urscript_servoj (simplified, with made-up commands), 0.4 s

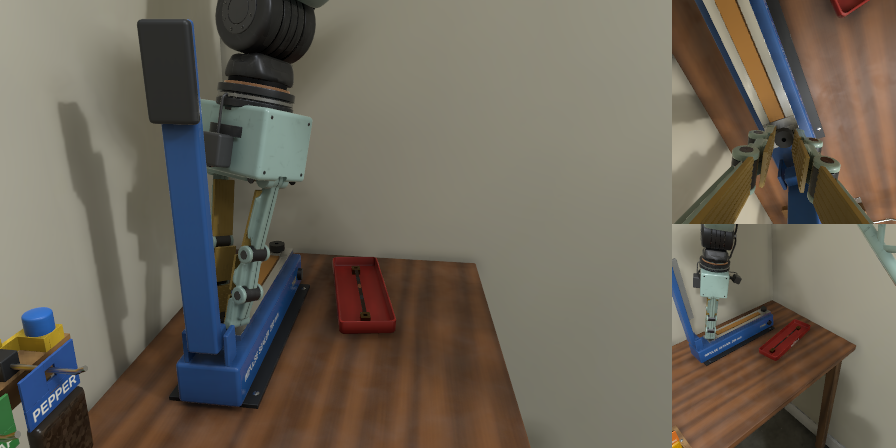R joints 11 49 93 22 34 -90, 903 -98 101, 13 18 -97, -87 49 -3, 25. Torso joints 160. Camera 692 450 400, 13 -94 -32, -99 -14 1
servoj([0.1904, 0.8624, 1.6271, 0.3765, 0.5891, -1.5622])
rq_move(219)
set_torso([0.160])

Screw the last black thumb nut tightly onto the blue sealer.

servoj([0.1614, 0.8299, 1.7129, 0.3261, 0.4309, -0.9522])
rq_move(241)
